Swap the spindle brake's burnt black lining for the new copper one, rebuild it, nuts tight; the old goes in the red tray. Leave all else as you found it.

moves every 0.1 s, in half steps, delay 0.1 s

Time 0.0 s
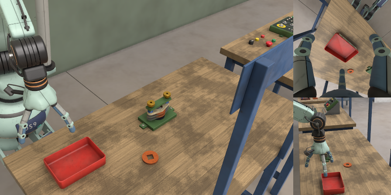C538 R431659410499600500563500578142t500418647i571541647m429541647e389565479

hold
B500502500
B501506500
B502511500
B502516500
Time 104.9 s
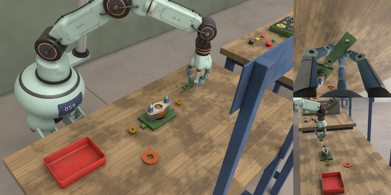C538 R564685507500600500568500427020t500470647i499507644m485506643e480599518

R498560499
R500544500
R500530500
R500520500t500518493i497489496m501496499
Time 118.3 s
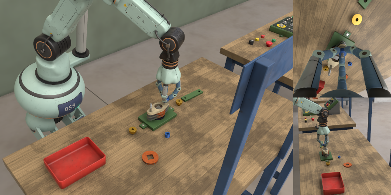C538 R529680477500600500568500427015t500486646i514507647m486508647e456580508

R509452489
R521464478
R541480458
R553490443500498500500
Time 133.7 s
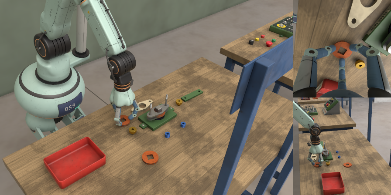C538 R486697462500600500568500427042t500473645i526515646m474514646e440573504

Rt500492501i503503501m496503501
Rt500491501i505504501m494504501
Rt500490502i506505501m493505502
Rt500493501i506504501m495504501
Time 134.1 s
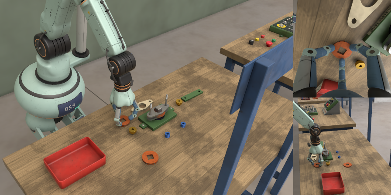C538 R486697462500600500568500427048t500468646i528516646m473516646e440573504

Rt500498500i502501500m498501500
Rt500501500
Rt500502500i499499500m501499500
hold
Rt500501500
hold
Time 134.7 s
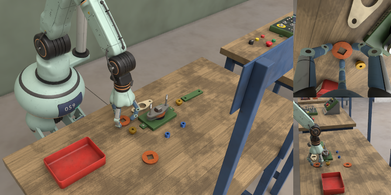C538 R486697462500600500568500427057t500464647i532518647m469518647e440573504

R500498500t500495500i504502500m496503500
R500484500t500495500
R500464500
R499438502
R503418503
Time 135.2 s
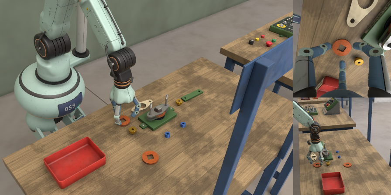C538 R486692462500600500568500427065t500459647i535520647m465520647e438572506

R516410503
R535410506
R559430511
R581454513
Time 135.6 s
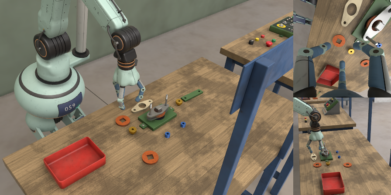C538 R491672463501600500568500427066t500459647i535520647m465521647e432568512

R596480516
R602496518
R594508516
R578518513
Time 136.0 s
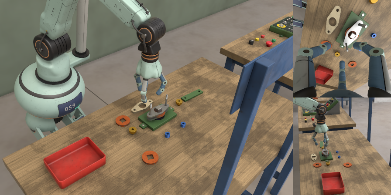C538 R512669467500600500568500427066t500459647i535520647m465521647e441572509

R550530509
R525542505
R507558501
R501570498
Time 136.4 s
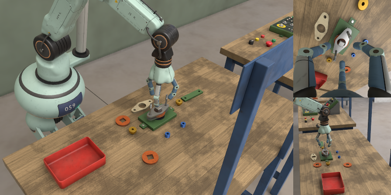C538 R521676469500600500568500427066t500459647i535520647m465521647e451577506

R500562500
R500550500
R500534500
R500522500
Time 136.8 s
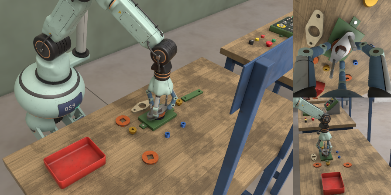C538 R521689468500600500568500427066t500459647i535520647m465521647e455581504

R500510500
hold
hold
Rt500505500i495498500m504497500
hold
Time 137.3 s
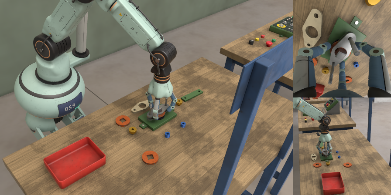C538 R521691468500600500568500427066t500459647i535520647m465521647e456582503

Rt500502500i495497500m505497500
Rt500499500i495497500m505497500
Rt500503499i497498499m503498499
Rt500508498i493495497m506495497
Rt500513497i489493496m511493496
Rt500514497i488491496m512491496
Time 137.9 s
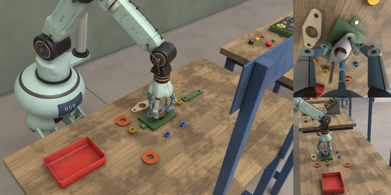C538 R521691468500600500568500427056t500462646i529518646m470518646e456582503

Rt500513497
Ri491490497m509490497
Ri492490497
Rt500512497
Ri493489496m508490496
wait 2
R499486502m507489497
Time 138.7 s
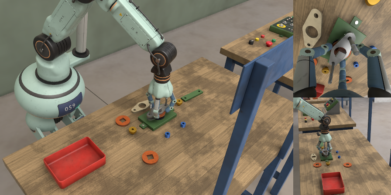C538 R521691468500600500568500427052t500463646i527518646m473518646e456582503

R499470502
R499450502
R499434502
R497430503
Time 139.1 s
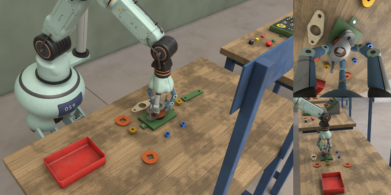C538 R522683468500600500568500427051t500464646i527517646m473517646e454580505

R500432500t500512497i494489497m506489497
R506446492
R520460480t500511497
R539478460500498500500
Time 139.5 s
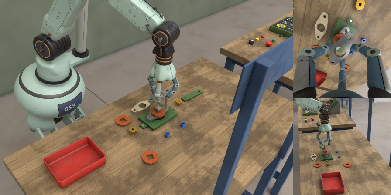C538 R523670467500600500568500427051t500463647i527516645m473516646e450577506

R553488443
R555496442i495491498m505490497
R548504449
R536524460
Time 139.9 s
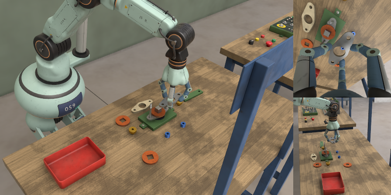C538 R533668456500600500569500428051t500462647i527515646m473515646e459585500

R527546471
R518562481
R511570491500498500500i496491497m505491497
R504574495
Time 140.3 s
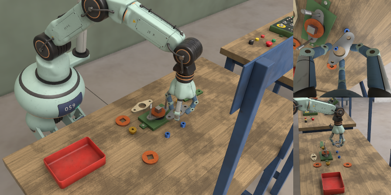C538 R539679450500600500569500428051t500462647i527515646m473515646e466595495

R501570498
R500556500498500499500
R500540500
R500528500
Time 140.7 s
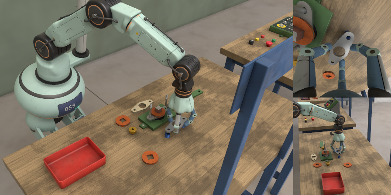C538 R539693450500600500570500428051t500462647i527515646m473515646e470599493

R500520500t500510497i497495498m504494498
R500510500t500503499i499498499m501498499
Rt500499500i501500500m499501500
Rt500497500i503501500m497501500
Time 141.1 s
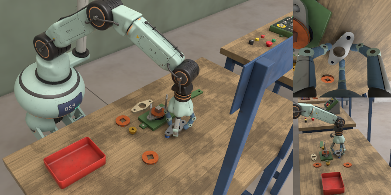C538 R539697450500600500570500428052t500461646i527515645m473515646e470601492

Rt500495500i504502500m495502500
hold
Rt500499500i505503500m495503500
Rt500502500i504503501m496503501
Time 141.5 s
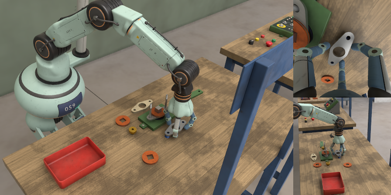C538 R539697450500600500570500428061t500457646i531517646m468517646e470601492

hold
Ri502502501
hold
Ri501501500
hold
R500496500
R500484500
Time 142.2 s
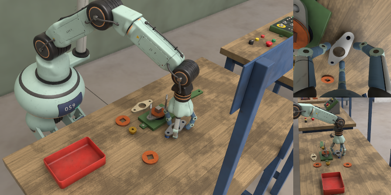C538 R539697450500600500570500428066t500459647i535520647m465520647e470601492

R500466500
R499442502
R497422503
R494410508
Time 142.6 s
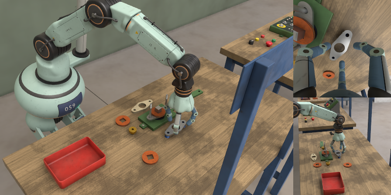C538 R539689450500600500570500428066t500459647i535520646m465520647e469598493

R487410512t500505500i496498500m504498500
R478428523
R467452535t500502500i499500500m501500500
R453476549502502501500t500506499i492495498m508496498
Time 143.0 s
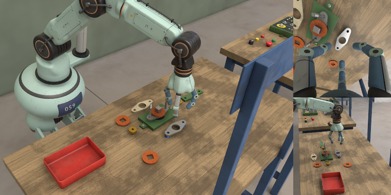C538 R536671453501600500569499428060t500462647i533519647m467519647e463590497

R442496559t500501500i499499500m501499500
R441508560t500507499i491495498m509495498
R449518554t500499501i502501501m498501501
R469532534
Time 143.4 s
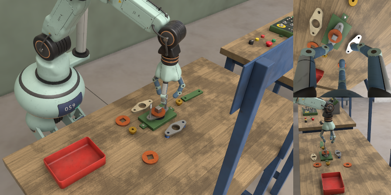C538 R525669465501600500569500428051t500466646i529517646m471516646e452579505

R487546515
R497560503t500498500
R500568500500502500500
R500560500
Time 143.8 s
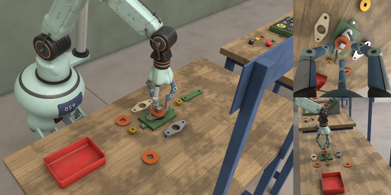C538 R520679469500600500569500428055t500465647i531518647m470517647e451578506

R500544500
R501530498
R500522500
R500512500
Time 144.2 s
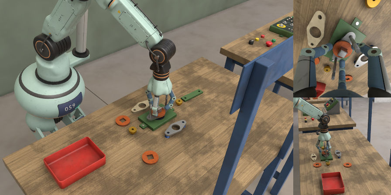C538 R521689469500600500568500427056t500464647i531518647m470518647e455581504

hold
hold
Rt500505500
hold
Rt500505500
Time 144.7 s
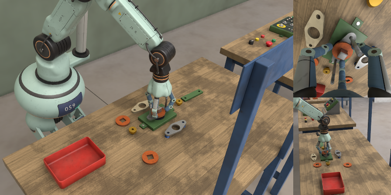C538 R521691469500600500568500427056t500465647i531518647m469518647e455581504

Rt500504499i494497499m506496499
Rt500512496i483490494m517490494
Rt500520492i474485489m526485488
Rt500515494i482490493m520489492
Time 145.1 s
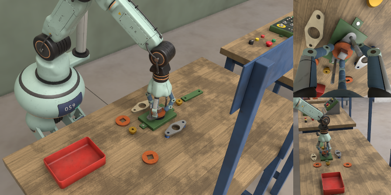C538 R521690469501600500568500427046t500470646i526515645m473516646e455581504

Rt500509497i487492495m514492495
Rt500510496i486492494m515492494
Ri485491494m516491494
Rt500511496i484491493m517491493
Rt500512495i483490492m518490492
Rt500513495i481489492m519489492
R499502502t500514494i480489491m520489491
R499488502t500515494i479488490m521488490
R499470502t500516493m522488489
R499448502i478487488m523487488
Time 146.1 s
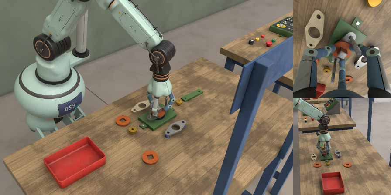C538 R521689469500600500568500427042t500472645i526515645m474515645e455581504

R499434502
R499430502
R500432503
R504448514
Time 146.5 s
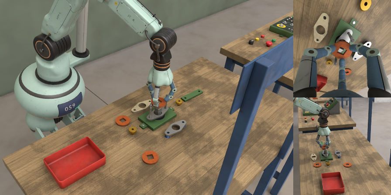C538 R520676469501600500568500427042t500472645i526515645m474515645e450577507

R510464532
R516478558
R522488582
R525498594
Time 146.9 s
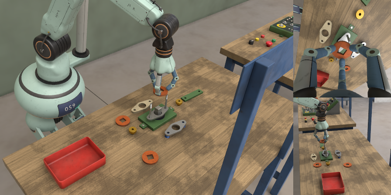C538 R522668477500600500568500427042t500472645i526515645m474515645e448574510

R525510597
R523528585
R517546567
R512562544
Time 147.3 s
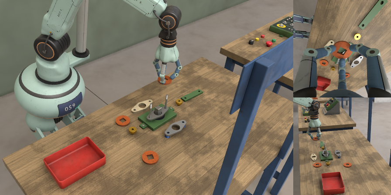C538 R528670497500600499568499427042t500472645i526515645m474515645e449574516

R508572525
R504576511
R500572503
R500560500
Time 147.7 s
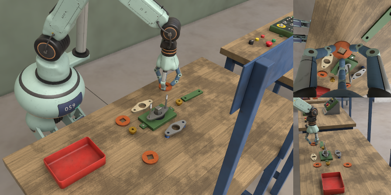C538 R530685503500600500568500427042t500472645i526515645m474515645e456577516

R500546500
R500532500
R500522500i478487489
R500510500t500511496i484490493m517490493
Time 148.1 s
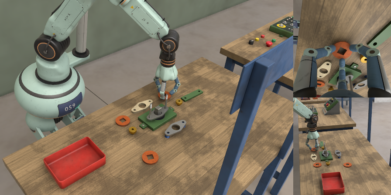C538 R530696504500600500568500427042t500472645i526515645m474515645e460581515

Rt500500499i496497499m505497499
Rt500493502i504502501m496502501
Rt500491502i506504501m494504501
Ri507505501m493505501
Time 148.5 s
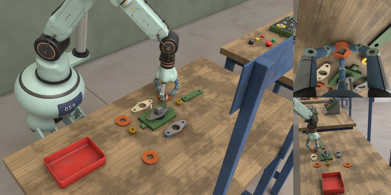C538 R530697504501600500568500427043t500471645i526514645m475514646e461581515

Rt500494501i504503501m496503501
Rt500498500i501501500m499501500
Rt500501500
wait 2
R500484500t500495500i504502500m495502500
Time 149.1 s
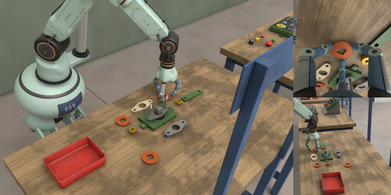C538 R530697504500600500568500427057t500464647i531518646m469518646e461581515

R500466500
R498444499m496502500
R500426497
R496414489
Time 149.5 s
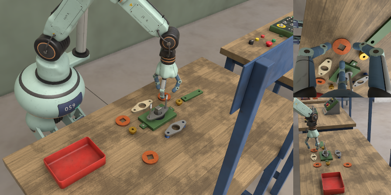C538 R529690503501600500568500427065t500459647i535520646m465520646e458579516

R494412476
R489426454
R484446432
R480470415
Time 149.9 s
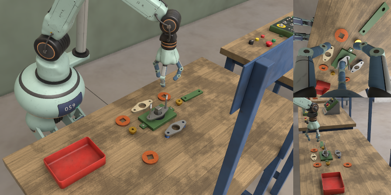C538 R528672498501600500568499427066t500459647i535520646m465520646e450574516

R479490407
R479504407
R479510414
R485520437
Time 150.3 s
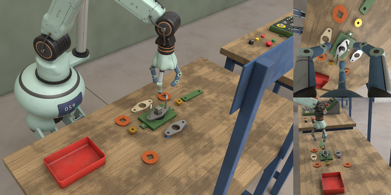C538 R524669478501600501568500427066t500459647i535520646m465520646e449575510

R491532461
R497546482
R500560494
R500568500
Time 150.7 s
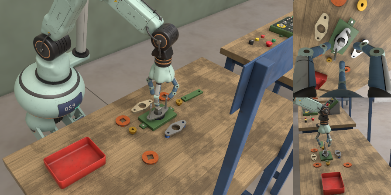C538 R521675468500600501568500427066t500459647i535520646m465520646e451578506

R500570500
R500556500
R500544500
R502530501
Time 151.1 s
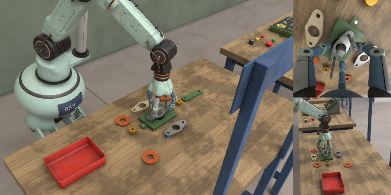C538 R521690468500600500568500427066t500459647i535520646m465520646e456581504

R500520500
R500510500
hold
hold
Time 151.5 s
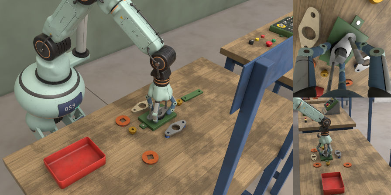C538 R521694468500600500568500427066t500459647i535520646m465520646e457583503

Rt500505500i496498500m504498500
hold
Rt500502500i496498500m504498500
Rt500499499i496498500m504497500
Rt500502499i500499500m500499500
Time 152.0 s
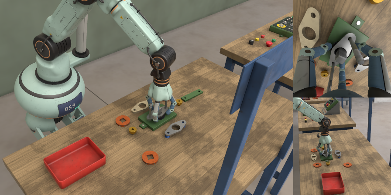C538 R521694468500600500568500427060t500461647i532519646m468519647e457583503

Rt500507499i496497499m504497499
Rt500511498i492494497m508495497
Rt500514497i487492496m513492496
hold
Rt500513497i489491497m510491497
Ri492490497
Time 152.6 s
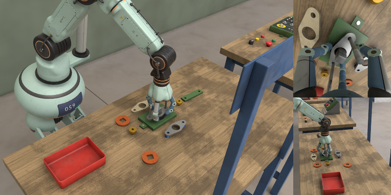C538 R521694468500600500568500427053t500463647i527518646m473518646e457583503

Rm508490497
Ri493490497
Rm507490497
hold
R500498500i494489497m507489497
R499490502
R499476502
R499460502t500512497
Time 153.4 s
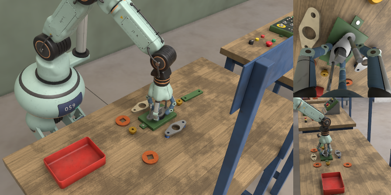C538 R522693468500600500568500427051t500465646i527517646m473517646e457583503

R499446502
R499438502
R499434502
R497438503
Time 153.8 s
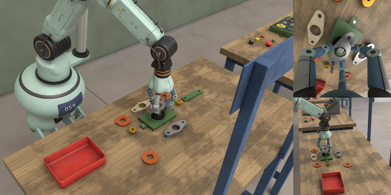C538 R522683468500600500568500427051t500465646i527517646m473517646e453579505

R499444504
R508454512
R523466522t500512497m505490497
R545478540500502500500
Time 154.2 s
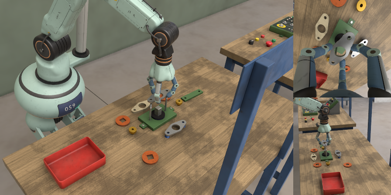C538 R522671469500600500568500427051t500464647i527516646m473517646e450577507

R560486556500504500500
R571494565i495490497m505490497
R574498568500504500500
R574498570
